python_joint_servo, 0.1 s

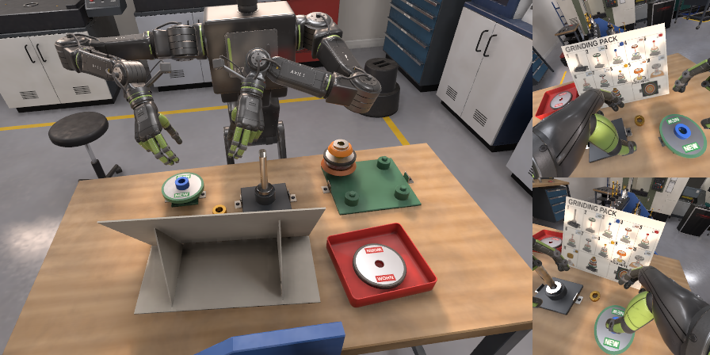R joints 116 84 -113 132 74 -51 69, 416 -245 193, 4 44 -90, 100 -10 0, 71, tips 15 4 124, 24 90 125, 6 89 125, -10 40 66, -22 39 60. L joints 76 13 -73 119 41 -95 108, 417 -93 191, 4 -44 -90, -100 -9 0, 70, tips 15 -4 125, 23 -89 125, 6 -90 125, -10 -41 66, -21 -39 59. Torso joints 463. Base. Camera 1176 -69 723, -75 6 -66, 12 99 -4
right.servo_j([2.031, 1.475, -1.966, 2.308, 1.293, -0.886, 1.202])
right.gripper.move(0.071)
right.move_thumb(0.015, 0.004, 0.124)
right.move_index(0.024, 0.090, 0.125)
right.move_middle(0.006, 0.089, 0.125)
right.move_ring(-0.010, 0.040, 0.066)
right.move_little(-0.022, 0.039, 0.060)
left.servo_j([1.325, 0.235, -1.277, 2.085, 0.716, -1.655, 1.879])
left.gripper.move(0.070)
left.move_thumb(0.015, -0.004, 0.125)
left.move_index(0.023, -0.089, 0.125)
left.move_middle(0.006, -0.090, 0.125)
left.move_ring(-0.010, -0.041, 0.066)
left.move_little(-0.021, -0.039, 0.059)
torso.move(0.463)
base.move(0.000, 0.000, 0.000)

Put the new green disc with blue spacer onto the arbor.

right.servo_j([1.973, 1.600, -2.010, 2.273, 1.302, -0.808, 1.026])
right.gripper.move(0.070)
right.move_middle(0.006, 0.090, 0.125)
right.move_ring(-0.010, 0.040, 0.067)
right.move_little(-0.021, 0.039, 0.060)
left.servo_j([1.272, 0.133, -1.363, 2.012, 0.609, -1.629, 1.932])
left.move_thumb(0.015, -0.005, 0.125)
left.move_ring(-0.010, -0.040, 0.066)
torso.move(0.464)
